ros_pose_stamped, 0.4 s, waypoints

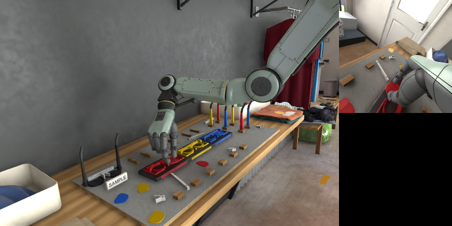R 452 355 65, -13 -8 -99, -55 83 0, 14, tips 19 32 149, 20 78 150, 9 53 79, -13 51 70. Base. Camera -265 715 436, 86 -44 -26, -47 -88 -5
pose: {position: {x: 0.4524, y: 0.3546, z: 0.0655}, orientation: {x: 0.287, y: -0.955, z: 0.021, w: 0.076}}
gripper: {position: 0.0143}
thumb: {thumb_x: 0.0195, thumb_y: 0.0321, thumb_z: 0.1487}
index: {index_x: 0.0205, index_y: 0.0778, index_z: 0.1503}
middle: {middle_x: 0.0085, middle_y: 0.0532, middle_z: 0.0785}
ring: {ring_x: -0.0134, ring_y: 0.0508, ring_z: 0.0696}
base: {forward: 0.0000, left: 0.0000, turn_left: 0.000}

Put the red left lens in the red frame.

pose: {position: {x: 0.4646, y: 0.3988, z: 0.0681}, orientation: {x: 0.373, y: -0.925, z: 0.026, w: 0.070}}
gripper: {position: 0.0000}
thumb: {thumb_x: 0.0195, thumb_y: 0.0385, thumb_z: 0.1470}
index: {index_x: 0.0214, index_y: 0.0708, index_z: 0.1487}
middle: {middle_x: 0.0084, middle_y: 0.0532, middle_z: 0.0784}
ring: {ring_x: -0.0133, ring_y: 0.0508, ring_z: 0.0704}
base: {forward: 0.0002, left: 0.0000, turn_left: 0.000}
